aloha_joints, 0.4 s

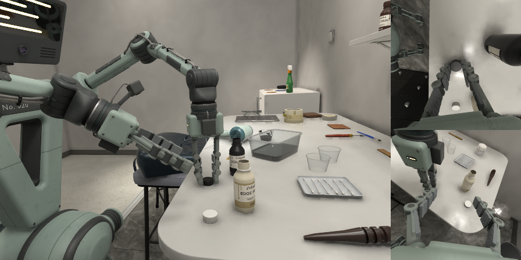R joints 123 54 -122 129 -133 43 -107, 587 -101 112, 74 36 -57, 44 -90 0, 91. L joints 118 8 -130 74 130 -68 160, 620 20 23, 0 -1 -100, 92 39 0, 27. Torso joints 219. Camera 723 -550 267, -21 95 -21, 98 21 -6
[2.065, 0.139, -2.276, 1.287, 2.272, -1.187, 2.801, 0.24, 2.143, 0.943, -2.131, 2.259, -2.313, 0.747, -1.861, 0.78, 0.219]

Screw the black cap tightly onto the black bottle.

[2.105, 0.140, -2.273, 1.252, 2.312, -1.241, 2.788, 0.00, 2.134, 0.923, -2.121, 2.255, -2.321, 0.757, -1.843, 0.78, 0.219]
